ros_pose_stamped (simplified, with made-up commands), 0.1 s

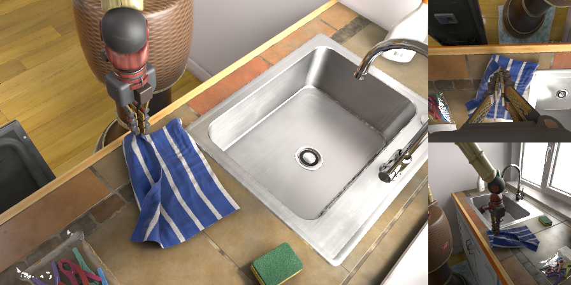R 517 100 275, 0 0 -100, -75 66 0, 2. Camera 1060 247 1006, -58 4 -81, -6 99 9
pose: {position: {x: 0.5169, y: 0.0998, z: 0.2754}, orientation: {x: -0.413, y: 0.911, z: 0.002, w: 0.000}}
gripper: {position: 0.0016}

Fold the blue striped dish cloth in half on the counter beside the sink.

pose: {position: {x: 0.5052, y: 0.1098, z: 0.2662}, orientation: {x: -0.392, y: 0.920, z: 0.002, w: -0.001}}
gripper: {position: 0.0000}
